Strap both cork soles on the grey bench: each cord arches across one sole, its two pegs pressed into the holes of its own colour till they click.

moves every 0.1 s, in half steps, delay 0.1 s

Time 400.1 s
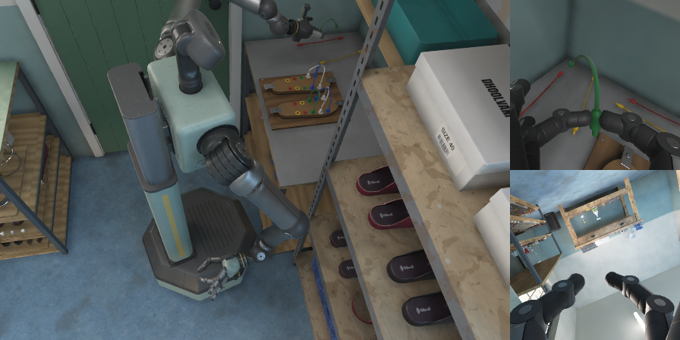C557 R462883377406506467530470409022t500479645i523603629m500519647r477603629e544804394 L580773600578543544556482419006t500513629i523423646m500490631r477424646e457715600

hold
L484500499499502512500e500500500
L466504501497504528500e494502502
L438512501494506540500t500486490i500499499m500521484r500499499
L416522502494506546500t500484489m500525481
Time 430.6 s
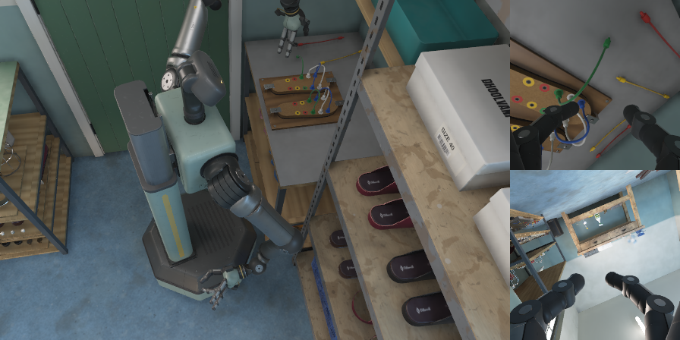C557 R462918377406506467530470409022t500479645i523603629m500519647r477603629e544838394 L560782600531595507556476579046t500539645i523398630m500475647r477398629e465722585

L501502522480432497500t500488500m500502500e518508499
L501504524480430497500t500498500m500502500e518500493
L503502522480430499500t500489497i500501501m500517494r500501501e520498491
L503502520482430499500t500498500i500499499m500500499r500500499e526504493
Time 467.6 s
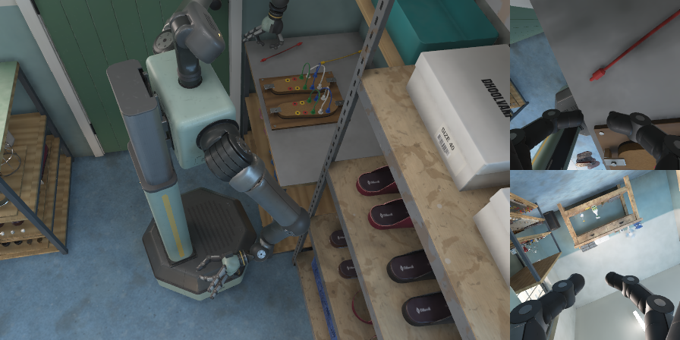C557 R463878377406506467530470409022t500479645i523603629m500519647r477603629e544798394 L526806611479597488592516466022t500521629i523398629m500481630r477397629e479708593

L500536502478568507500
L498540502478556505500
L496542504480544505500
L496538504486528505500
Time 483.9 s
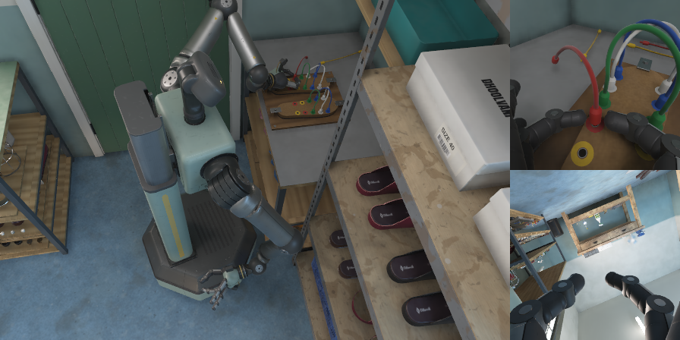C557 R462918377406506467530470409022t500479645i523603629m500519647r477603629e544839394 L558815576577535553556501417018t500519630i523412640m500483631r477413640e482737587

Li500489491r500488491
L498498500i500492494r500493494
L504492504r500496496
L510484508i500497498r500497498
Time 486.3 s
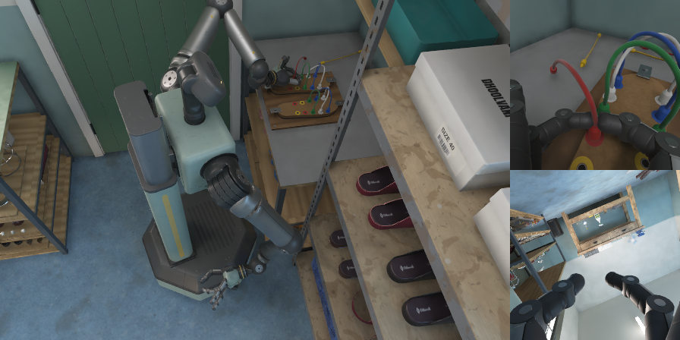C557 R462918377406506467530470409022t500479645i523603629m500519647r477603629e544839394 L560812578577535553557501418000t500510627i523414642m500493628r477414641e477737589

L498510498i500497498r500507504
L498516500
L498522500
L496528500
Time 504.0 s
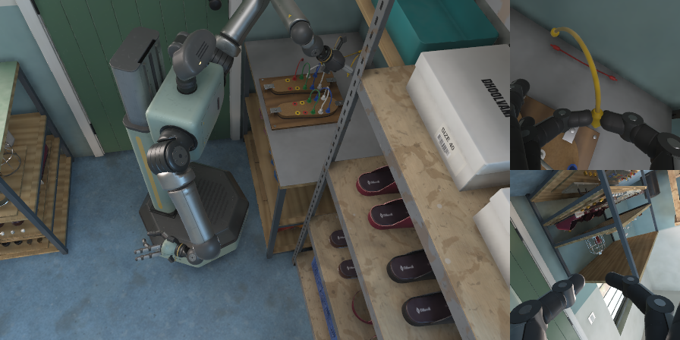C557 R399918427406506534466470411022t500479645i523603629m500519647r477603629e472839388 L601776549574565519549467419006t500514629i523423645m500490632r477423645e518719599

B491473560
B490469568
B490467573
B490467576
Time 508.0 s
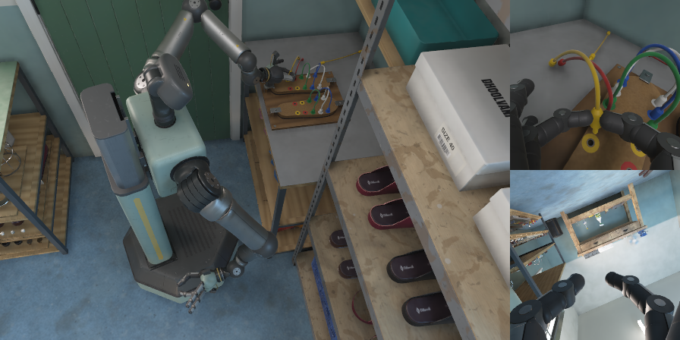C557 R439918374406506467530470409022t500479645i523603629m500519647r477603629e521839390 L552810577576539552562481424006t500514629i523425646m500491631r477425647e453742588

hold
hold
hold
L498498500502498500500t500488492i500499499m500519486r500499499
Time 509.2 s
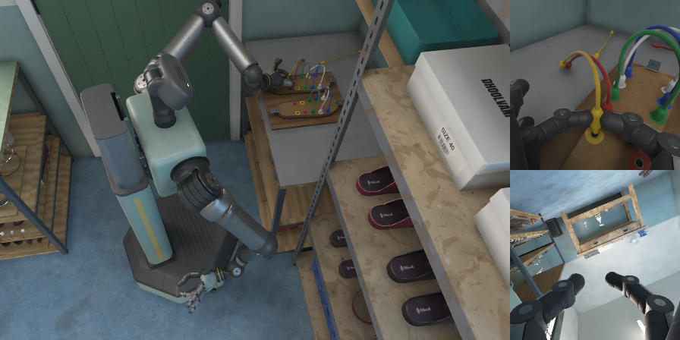C557 R439918374406506467530470409022t500479645i523603629m500519647r477603629e521839390 L551813576572536560564500423006t500514629i523422645m500491632r477423645e466742580

L498504500t500492495
L498502500
L498504500t500491494m500515490
L498506500t500489493m500517488
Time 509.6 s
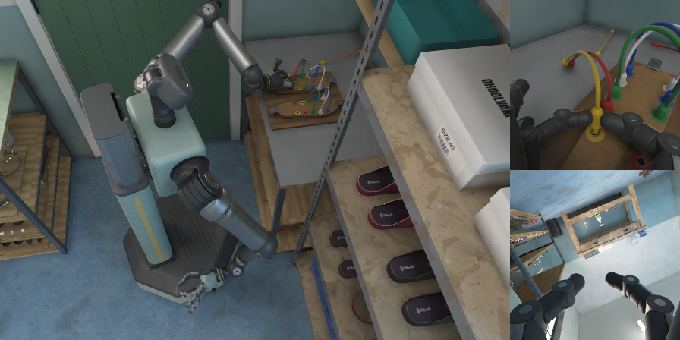C557 R439918374406506467530470409022t500479645i523603629m500519647r477603629e521839390 L551814576572536560564500423006t500514629i523422645m500491632r477423645e466742580

Lt500488492m500520486
L498498500t500486491m500522484
Lt500486490m500523482
Lm500523483
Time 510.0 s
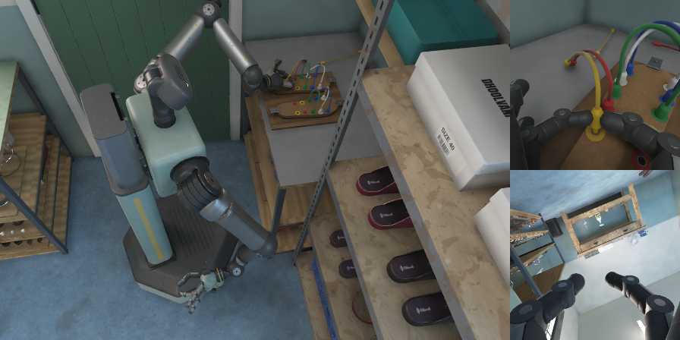C557 R439918374406506467530470409022t500479645i523603629m500519647r477603629e521839390 L551814576572536560564500423006t500514629i523422645m500491631r477423645e466742580

hold
hold
hold
Lt500487491m500521484
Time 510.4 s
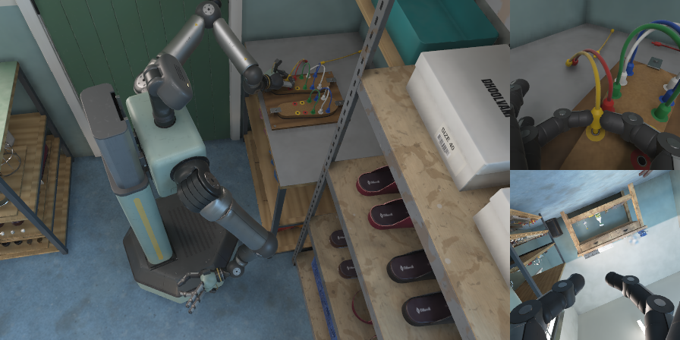C557 R439918374406506467530470409022t500479645i523603629m500519647r477603629e521839390 L551814576572536560564500423006t500514629i523422645m500491631r477423645e466742580

Lt500490494i500502501m500516489r500502501
Lt500492495m500513491
L498500500i500501500r500501500
L498502500r500499500
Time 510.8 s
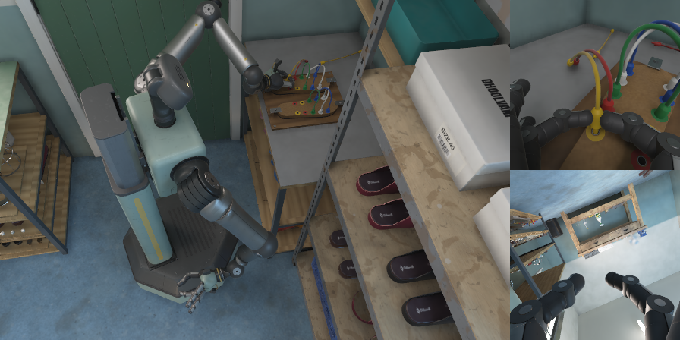C557 R439918374406506467530470409022t500479645i523603629m500519647r477603629e521839390 L551814576572536560564500423006t500514629i523424646m500491631r477424646e466742580

L494502498
L492502496t500490494i500498500m500516490
L490502494t500489493m500518488
L488504491t500487491i500499500m500521485e511490488
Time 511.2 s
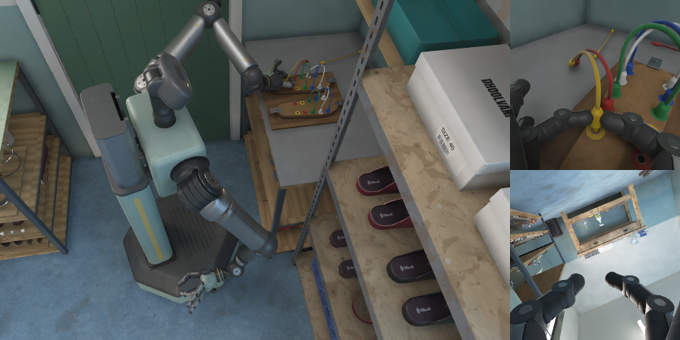C557 R439918374406506467530470409022t500479645i523603629m500519647r477603629e521839390 L551814575572536560564500423006t500514630i523423645m500491631r477422646e467742580

L488504491t500485490m500523483e513484483
L492504494t500484488m500525480e511486484
L494504496t500483488m500526479e506492490
hold
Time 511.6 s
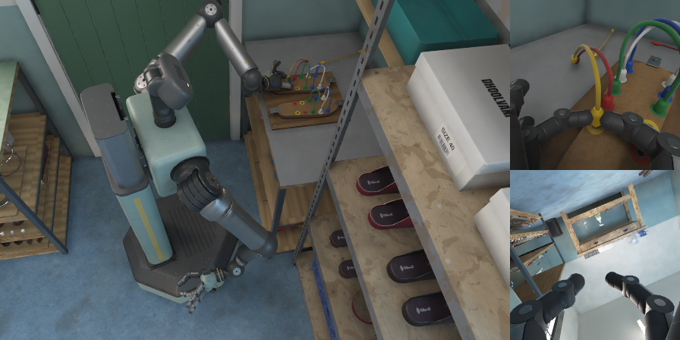C557 R439918374406506467530470409022t500479645i523603629m500519647r477603629e521839390 L550814575572535560564500423006t500514630i523422645m500491632r477423646e468739577

hold
hold
hold
hold
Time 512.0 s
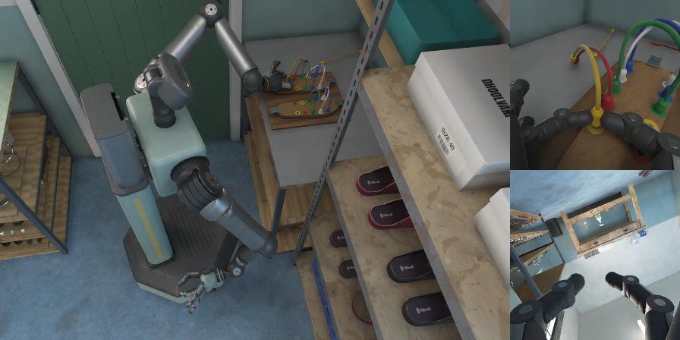C557 R439918374406506467530470409022t500479645i523603629m500519647r477603629e521839390 L550814574572535560564500423006t500514630i523422645m500491632r477423646e469739577

L494506496
L494508496
L494510496
L494510496
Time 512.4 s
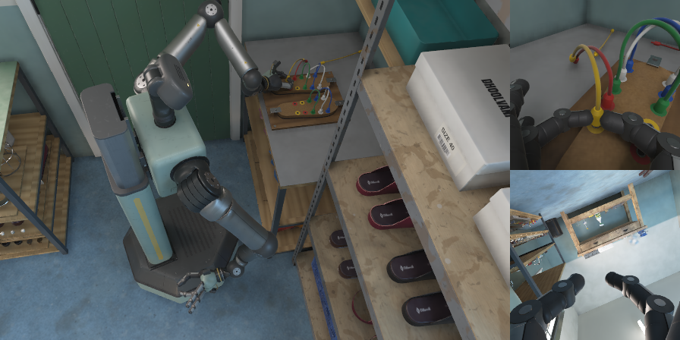C557 R439918374406506467530470409022t500479645i523603629m500519647r477603629e521839390 L550815574572535560564500423006t500514630i523422645m500491632r477423646e469739577

L494512496
L494514498
L496510498
L496508498
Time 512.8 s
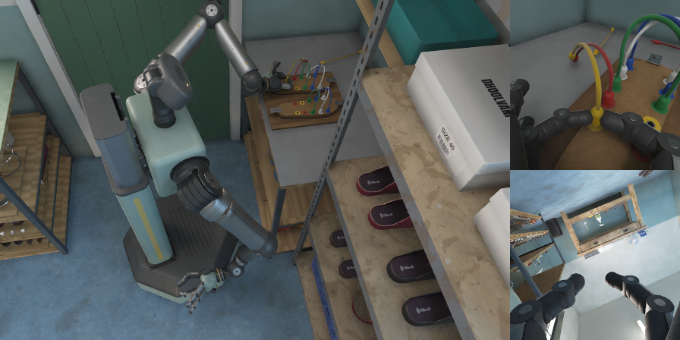C557 R439918374406506467530470409022t500479645i523603629m500519647r477603629e521839390 L550816574572535560564500423006t500514630i523422645m500490632r477423646e469740577

hold
hold
L496510498
L496514498
hold
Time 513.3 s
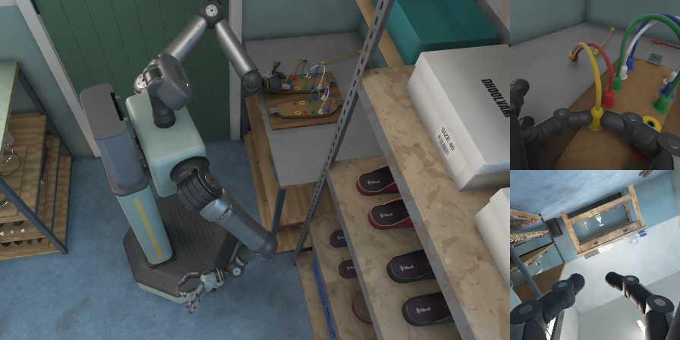C557 R439918374406506467530470409022t500479645i523603629m500519647r477603629e521839390 L550816574572535560564500423006t500514630i523422645m500490632r477423646e469740577

Lt500487491m500521485
L496506498t500495497m500508496
L496500498t500501500m500500501
Lm500499500
L496496498m500500499
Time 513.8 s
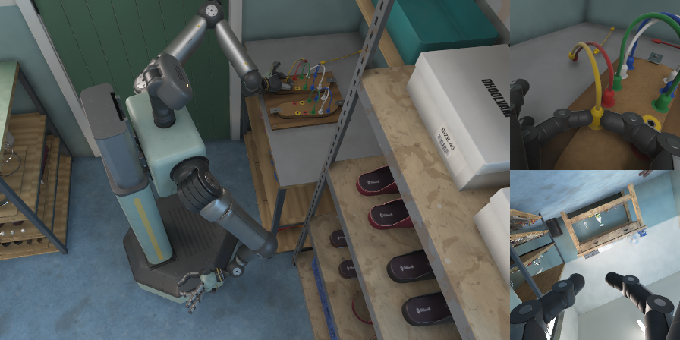C557 R439918374406506467530470409022t500479645i523603629m500519647r477603629e521839390 L550816574572536560564500423007t500515630i523422645m500490632r477423646e469740577

L490480494498502504500m500499500
L482462491494504510500t500503500m500498500
L476442493485508523500t500505500i500493497m500493500r500493496
L474432497476512539500t500506499i500486492m500492499r500486492
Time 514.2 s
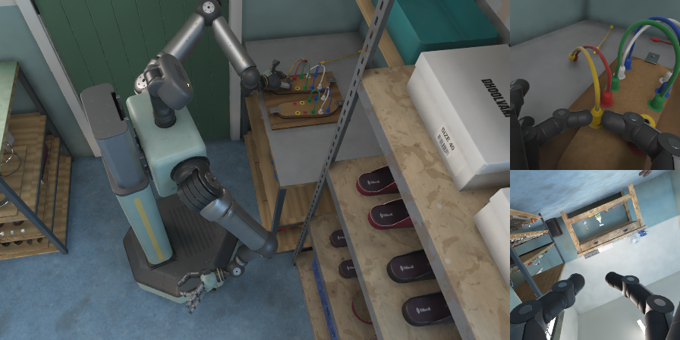C557 R439918374406506467530470409022t500479645i523603629m500519647r477603629e521839390 L547811573571542557562501422009t500516630i523422645m500489632r477423646e459734581

L478428499470518547500t500503499i500486492r500484491
L486430501466524549500i500487491r500484490
L490438506466526545500i500488491r500488491
L490442508466524543500i500490493r500491493e476482497
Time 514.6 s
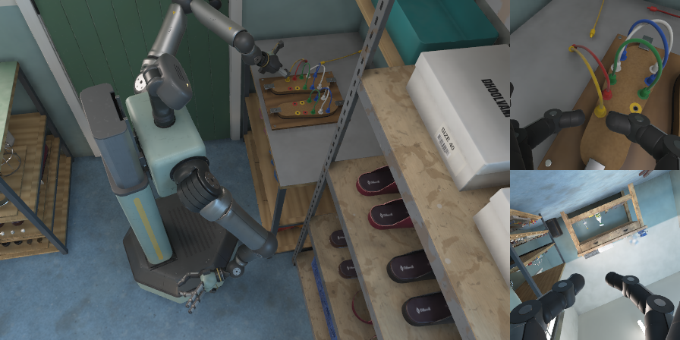C557 R439918374406506467530470409022t500479645i523603629m500519647r477603629e521839390 L544799573559570539552503415020t500520629i523409638m500482631r477407637e444731586

L492450508468522537500e499478488
L494460504475518529500i500496497e511476480
L496474504481514519500r500497497e513476481
L496482502487508511500i500499499e511480482
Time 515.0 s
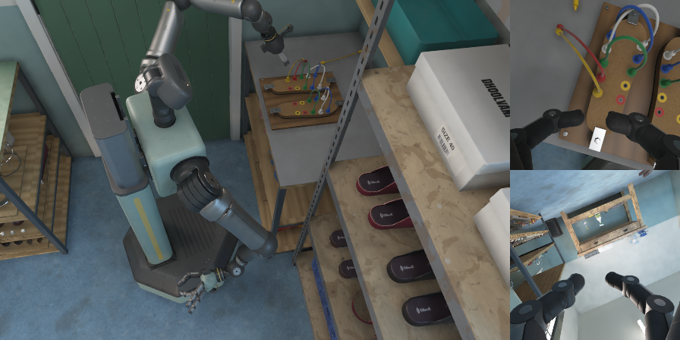C557 R439918374406506467530470409022t500479645i523603629m500519647r477603629e521839390 L542788574540591511537495407021t500520629i523398630m500482631r477399631e442725583

L496488500494504506500r500498498
L498496500r500496497
hold
Lr500497498
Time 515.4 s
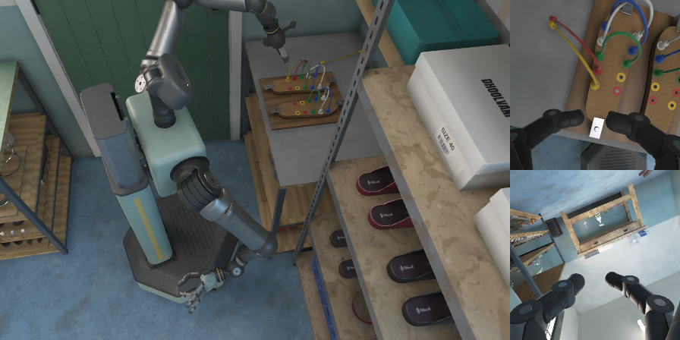C557 R439918374406506467530470409022t500479645i523603629m500519647r477603629e521839390 L542786575537593506535492407021t500520629i523398629m500482631r477400631e442724582

L498500498
Lt500506507m500494506
Lt500521515m500477515
Lt500542518m500457517
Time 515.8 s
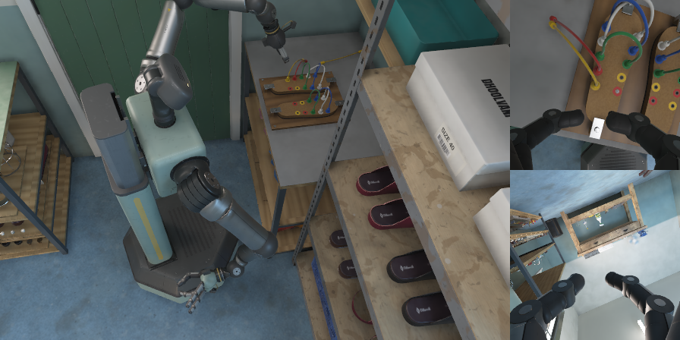C557 R439918374406506467530470409022t500479645i523603629m500519647r477603629e521839390 L542786575537593506535492407026t500522632i523398629m500479634r477398630e442724582

Lt500545512m500452510
Lt500536504m500464502
Lt500523498
Lt500512497m500494498
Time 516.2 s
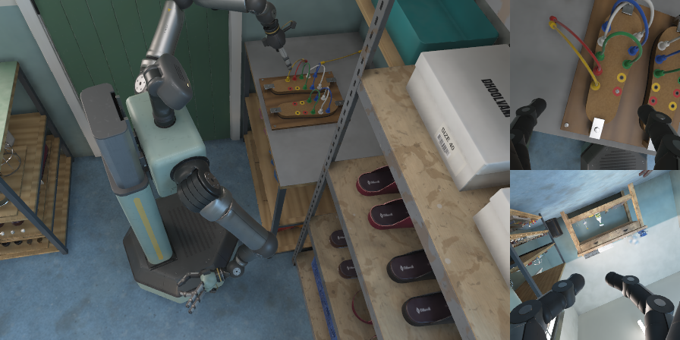C557 R439918374406506467530470409022t500479645i523603629m500519647r477603629e521839390 L542786575537593506535492407121t500567647i523398629m500429648r477398630e442724582

hold
L498498500500498500500t500500499m500502500
L500496504494486500500t500496500m500505500
L502494508488472497500t500493500m500508500
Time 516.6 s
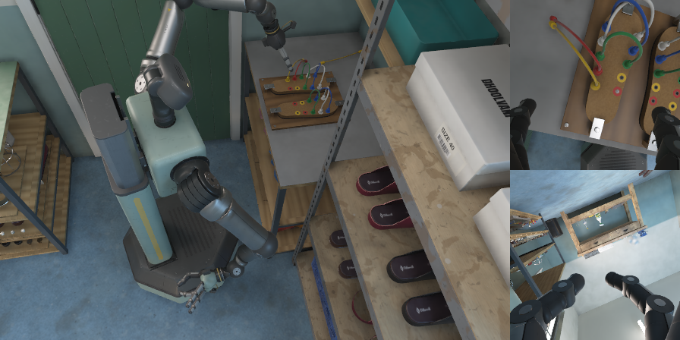C557 R439918374406506467530470409022t500479645i523603629m500519647r477603629e521839390 L542786575537593506537492407126t500574645i523398629m500427647r477398630e443724582

L505494512482456497500t500490500m500510500
L507494516476442497500t500490499m500510499e508498496
L509492520474434497500t500491499m500511499e506492492
L509490522474432495500t500493499m500511499e508498496
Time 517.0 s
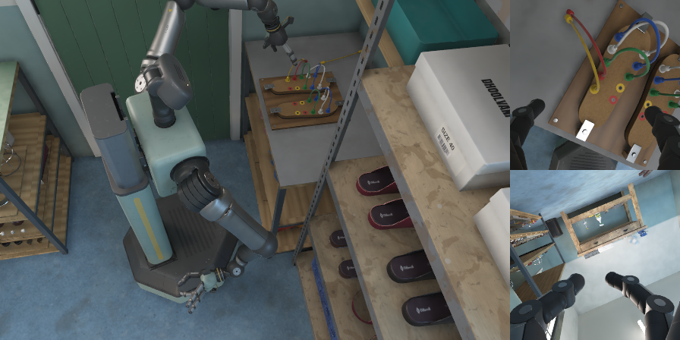C557 R439918374406506467530470409022t500479645i523603629m500519647r477603629e521839390 L543785578537593505567478429106t500563645i523398629m500440647r477398630e444724582

L507492520474434495500t500494500m500511500
L509492522472432495500t500494500m500511500
L509494524472432495500t500493500m500511501e510500494
L509494522472434497500t500492500m500512500e510496492
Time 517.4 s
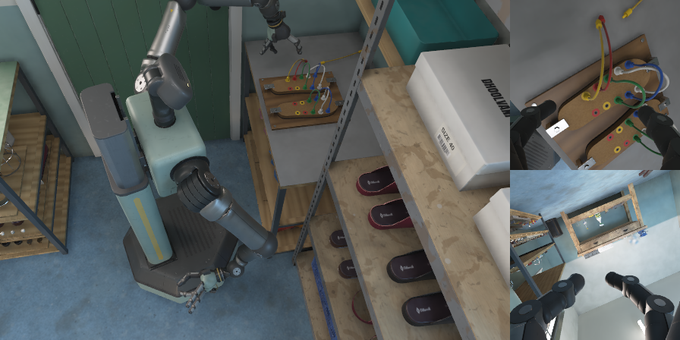C557 R439918374406506467530470409022t500479645i523603629m500519647r477603629e521839390 L545784583537593505589466470089t500557645i523398629m500451646r477398630e445725582

L509492522472432495500t500491500m500512500e512504499
L509494522472432495500t500491500m500512500e516512503
L509496524472432495500t500491500m500512500e514506499
L511496522470432495500t500491500m500512500e512498495
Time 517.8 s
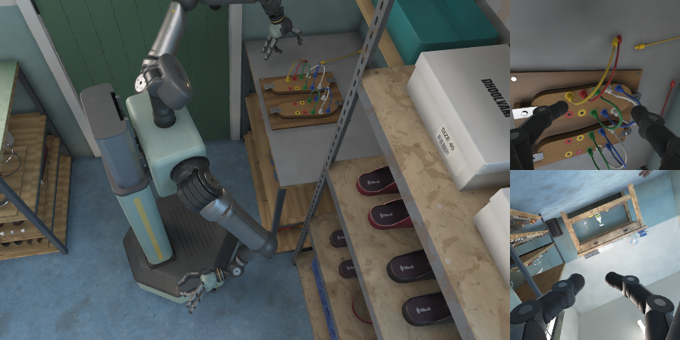C557 R439918374406506467530470409022t500479645i523603629m500519647r477603629e521839390 L548783589538592505587462531064t500548645i523398629m500466647r477398630e447726582

L511496522470434495500t500491500m500505500
L509498522472434497500t500491500m500505500
L509500524470432497500t500490500m500504500
L509500522470434495500t500489500e508504498
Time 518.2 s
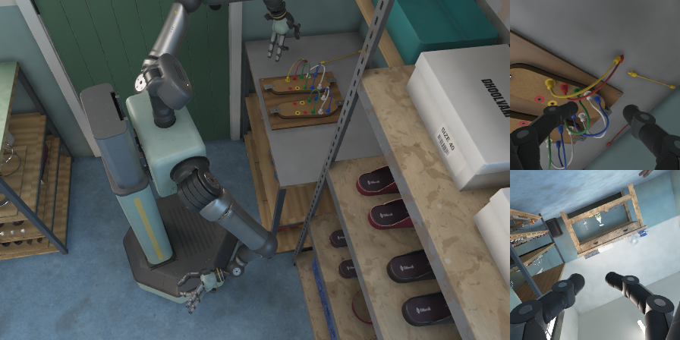C557 R439918374406506467530470409022t500479645i523603629m500519647r477603629e521839390 L551783594539592504558472576047t500539645i523398629m500474647r477398630e450728582

L507500522470434495500t500488500m500502500e508502496
L507500522470432495500t500496499i500501500m500507498r500500499e514510501
L509504522470432497500t500488496i500504503m500519493r500502501
L509506524470434495500t500497499i500499500m500499500r500499499e514512503
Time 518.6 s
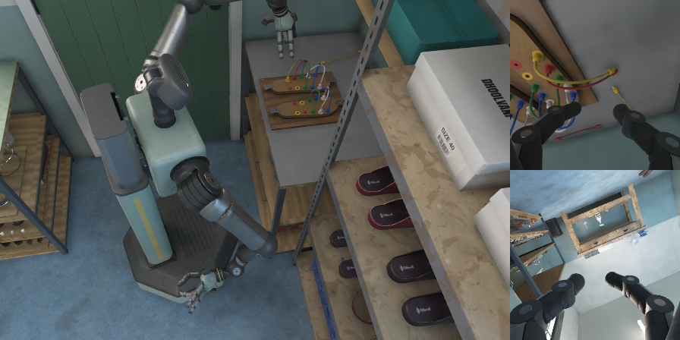C557 R439918374406506467530470409022t500479645i523603629m500519647r477603629e521839390 L553783599541591504512491599032t500529645i523399630m500479646r477399631e452729582

L509508522468434495500t500497499m500500501e508510502
L505508522468434495500t500500502m500489504r500494494e510514504
L505510522468434495500r500496496e512522507
L505514524468436495500t500500501r500496496e510528510
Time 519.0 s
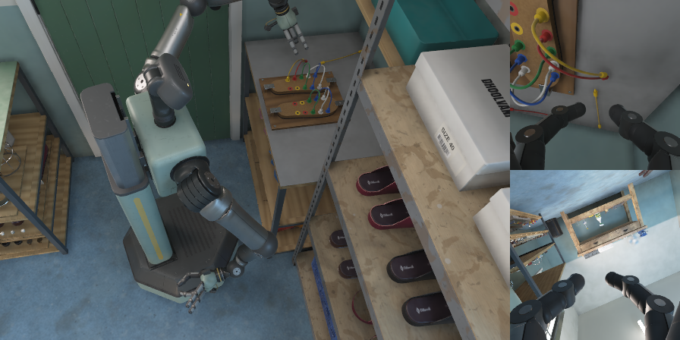C557 R439918374406506467530470409022t500479645i523603629m500519647r477603629e521839390 L555785604543590503463514592027t500525644i523398629m500480646r477400632e454732583

L505516522466436495500m500498500r500498498e508526510
L503518524464436494500
L501522522464438492500
L501526522464438492500
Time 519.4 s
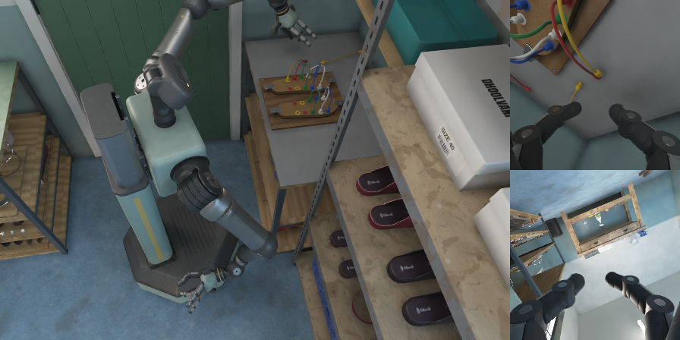C557 R439918374406506467530470409022t500479645i523603629m500519647r477603629e521839390 L556789610546589501427537557030t500525645i523398629m500477647r477401632e454739586

L501532522464440494500r500498498
L503538520466444495500
L507546516470452495500
L511546513478464495500
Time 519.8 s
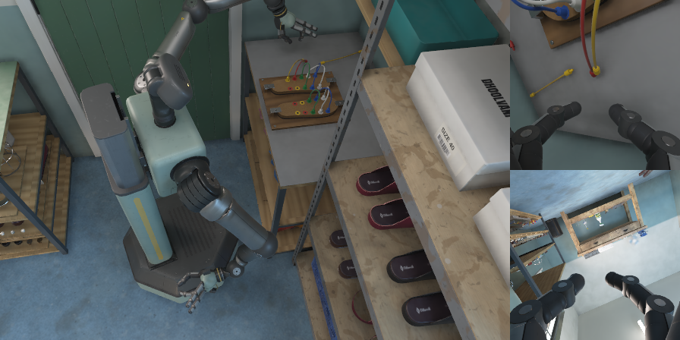C557 R439918374406506467530470409022t500479645i523603629m500519647r477603629e521839390 L558797614550587499414550510030t500525645i523398629m500477647r477402634e453747590

L514538507488480497500r500495495
L512528501494492498500
L508514498
hold
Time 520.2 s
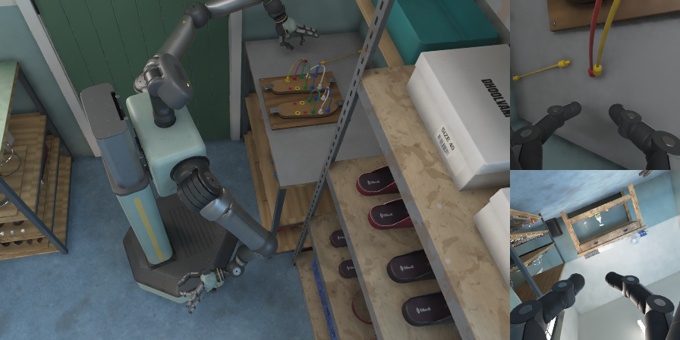C557 R439918374406506467530470409022t500479645i523603629m500519647r477603629e521839390 L561805616552586498414551494030t500525645i523398629m500477647r477402633e454752591

hold
hold
hold
L505508478504498498500
L510518460506498496500e486510509
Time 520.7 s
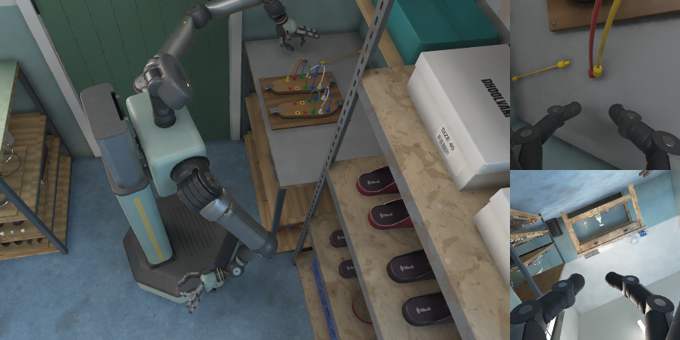C557 R439918374406506467530470409022t500479645i523603629m500519647r477603629e521839390 L561806616552585499415552494030t500525645i523398629m500477647r477402633e454752591

L510522456508498496500e484512509
L510518462506498496500e492510506
L505510478
L500502492502500498500
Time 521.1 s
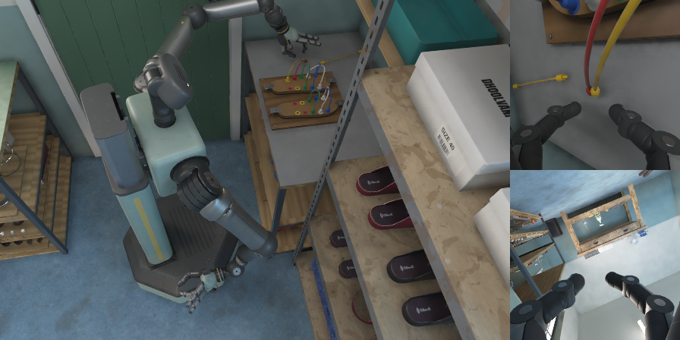C557 R439918374406506467530470409022t500479645i523603629m500519647r477603629e521839390 L563810607554584503416554495030t500525645i523398629m500477647r477402633e451754593

hold
L498498498500500500500
L500500498
L510516500
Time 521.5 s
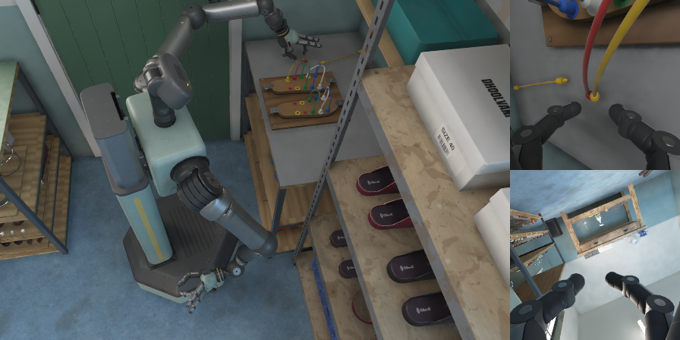C557 R439918374406506467530470409022t500479645i523603629m500519647r477603629e521839391 L563811607555584504417555495030t500525645i523398629m500477647r477402633e451754593

L520532505t500498500m500502500
L522534503t500497499i500500501m500505499r500496496
L516524501t500491497i500504504m500514495r500498498
L508514498t500498500i500500501m500502500r500495496
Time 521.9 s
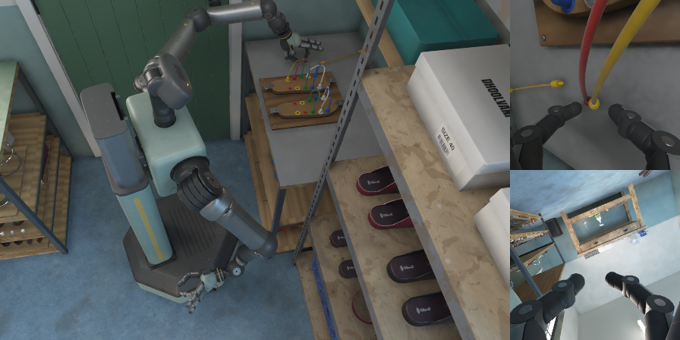C557 R439918374406506467530470409022t500479645i523603629m500519647r477603629e521839391 L568817607554584504416555495026t500523645i523397629m500480646r477402633e455757592

L504506500t500495499m500507498r500496496
L502500500t500488496i500501501m500516494r500498498
Lt500501501i500498498m500499501r500496496
Lm500493503r500497498
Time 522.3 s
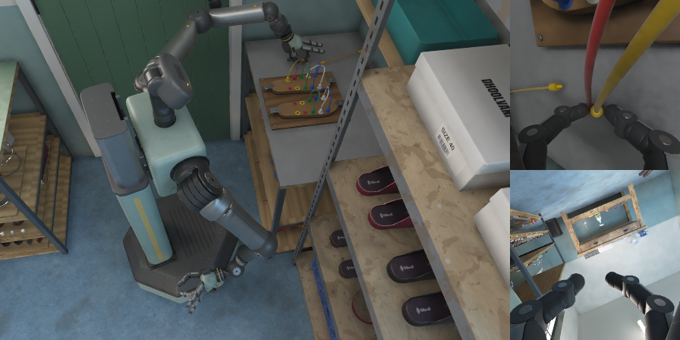C557 R439918374406506467530470409022t500479645i523603629m500519647r477603629e521839390 L569818608555584504416555495012t500518643i523399631m500488644r477402633e456758591

L498498498t500495499i500499499m500507498
Lt500483493i500502502m500525488r500499499
Lt500474487i500505504m500537477r500504503
L498498498498500500500t500498500i500497498m500502500r500498498
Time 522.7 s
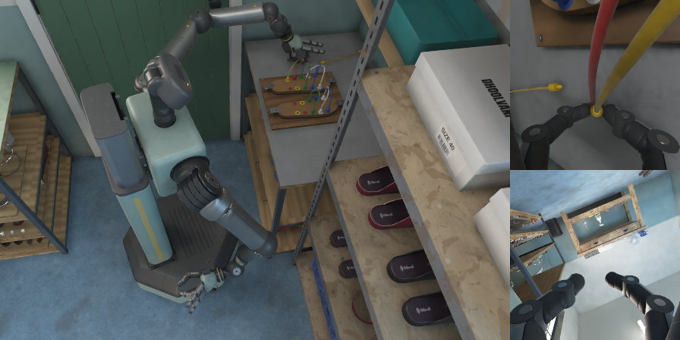C557 R439918374406506467530470409022t500479645i523603629m500519647r477603629e521839390 L569818608555584504416555495007t500516643i523401632m500491644r477401632e456758591

Lt500488496i500499499m500517493r500501501
Lt500479490i500502501m500529482r500505503
Lt500475488i500506505m500534478
Li500506505m500534478r500506505
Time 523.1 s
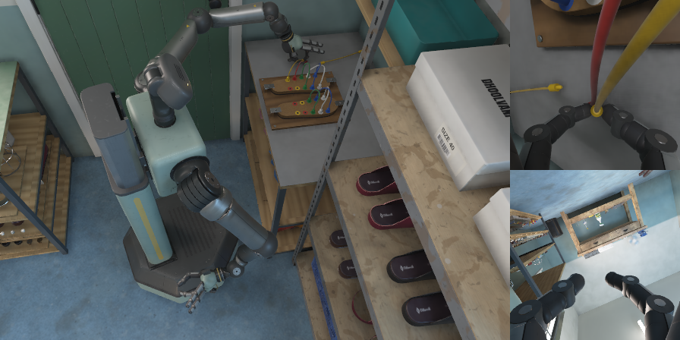C557 R439918374406506467530470409022t500479645i523603629m500519647r477603629e521839390 L569818607555584503416555495007t500515643i523402633m500490644r477404635e456758591

Lt500476487i500507505r500507504
Li500506505r500507504
Lr500507504
L496486500504504500500i500505503r500507504
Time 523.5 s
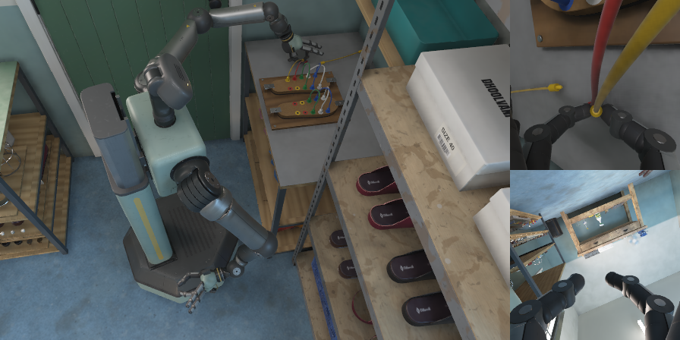C557 R439918374406506467530470409022t500479645i523603629m500519647r477603629e521839390 L569819607555584503416555495006t500514643i523409639m500490644r477412639e456758591

L492466498510516498500
L490444494518530501500i500504502r500507504
L491430486528544507500i500504502r500506503
L495424476538554512500
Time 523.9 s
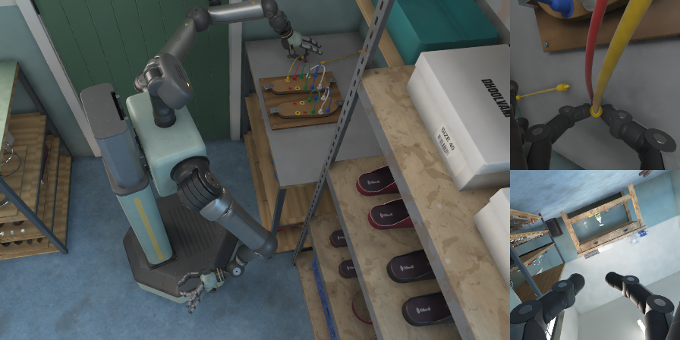C557 R439918374406506467530470409022t500479645i523603629m500519647r477603629e521839390 L567810607554584503417554514006t500514643i523415642m500490644r477419644e456751590

L499428470541558514500i500504502e532434461
L499438466539558518500e536434452
L502444464539560518500
L502452460537562518500i500503501
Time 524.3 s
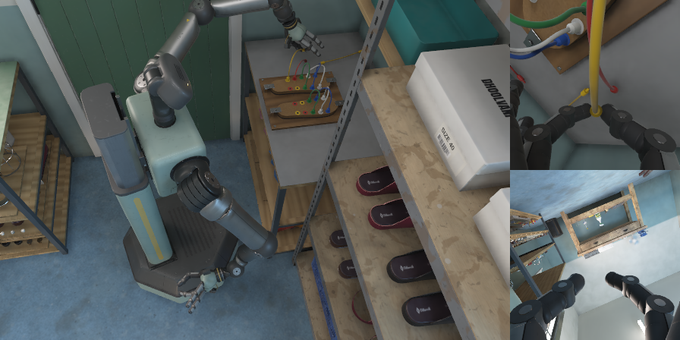C557 R439918374406506467530470409022t500479645i523603629m500519647r477603629e521839390 L567796601546589506428533562006t500514643i523418644m500490644r477422645e462738581

L500456460537564518500
L498462458535564516500
L496468456532566511500i500502501
L494474456530568507500
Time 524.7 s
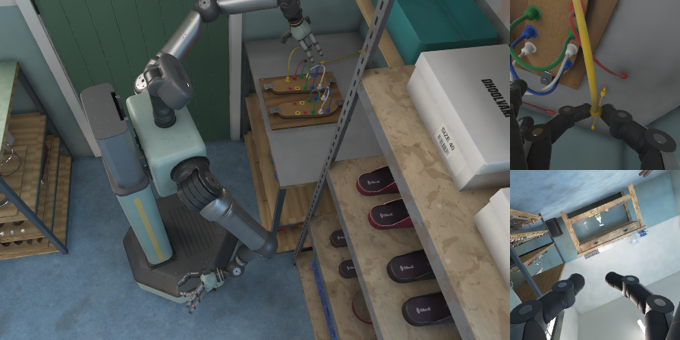C557 R439918374406506467530470409022t500479645i523603629m500519647r477603629e521839390 L567787592539591511465504594006t500514643i523421645m500490644r477422645e466729573

L492480458528568505500
L490484456530570503500e478474495
L488488455530572499500e468476505
L486494457528570497500e465484513
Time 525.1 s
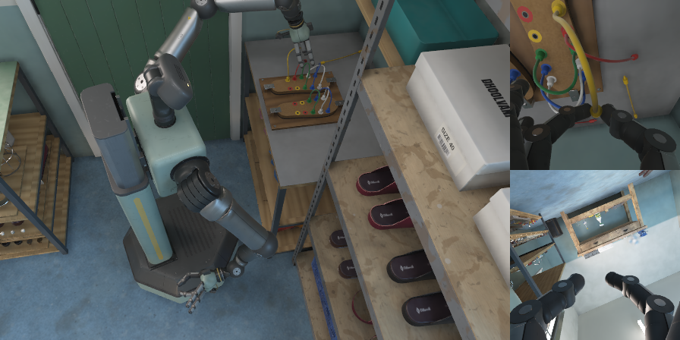C557 R439918374406506467530470409022t500479645i523603629m500519647r477603629e521839390 L566783583541591510517482597006t500514643i523422645m500490644r477422645e461723572

L486500459528568497500e467490513
L486504461530568497500
L486506463534568497500
L487510465536568498500
